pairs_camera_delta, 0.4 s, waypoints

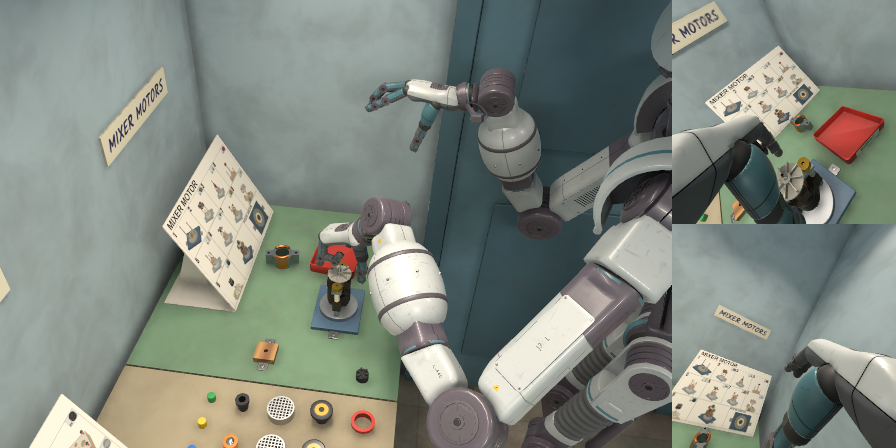R 141 -239 1453, -58 56 59, -73 -67 -9, 119, tips 21 -14 152, 30 130 154, 6 130 154. L 9 106 1456, -3 77 64, 86 34 -37, 64, tips 21 1 153, 21 -114 156, 9 -54 93. Base. Camera 1156, 1 -77 -63

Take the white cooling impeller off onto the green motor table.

R: position x=+0 y=+0 z=+0 thumb thumb_x=+0 thumb_y=+0 thumb_z=+0 index index_x=+0 index_y=+0 index_z=+0 middle middle_x=+0 middle_y=+0 middle_z=+0 | L: position x=+0 y=+11 z=+9 rotation rx=-0.1 ry=-0.7 rz=+0.0 grip=-20 thumb thumb_x=+0 thumb_y=-17 thumb_z=+0 index index_x=+0 index_y=+10 index_z=-2 middle middle_x=+0 middle_y=+0 middle_z=+0 | base forward=+0 left=+0 turn_left=+0.0
